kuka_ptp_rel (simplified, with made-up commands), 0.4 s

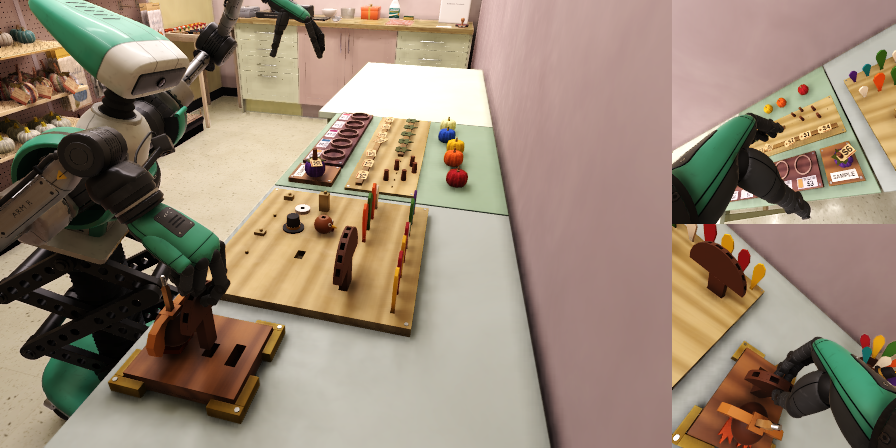R joints 140 105 -82 114 84 -95 21, 425 -500 115, -6 1 -100, 96 -26 -6, 10, tips 15 33 124, 24 58 126, 7 59 125, -10 42 56, -22 42 51. L joints 155 47 -81 91 95 -103 45, 519 196 312, 0 0 -100, -100 0 0, 96, tips 15 12 123, 21 -106 124, 4 -106 125, -13 -107 122, -28 -104 102. Torso joints 87. Base. Camera 600 -956 502, 2 86 -52, 100 -1 2

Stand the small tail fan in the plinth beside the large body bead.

R: PTP_REL {A1 -0.75, A2 -0.25, A3 -0.53, A4 -1.02, A5 -0.57, A6 0.51, A7 0.59}
R: GRIP(0.0)
